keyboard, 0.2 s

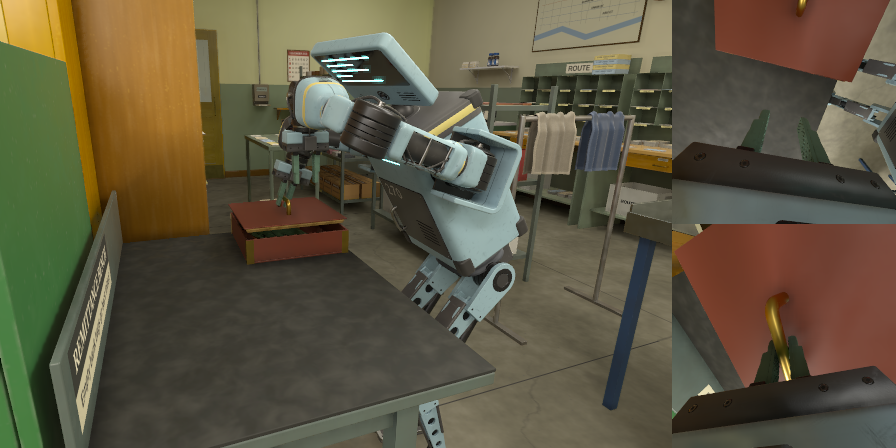R -161 333 1328, -32 94 -12, 88 34 34, 14. L -76 219 1136, 0 100 0, 93 0 36, 40. Base. Camera 468, 0 29 96, 100 -1 0

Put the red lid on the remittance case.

R> d2 f1 x14
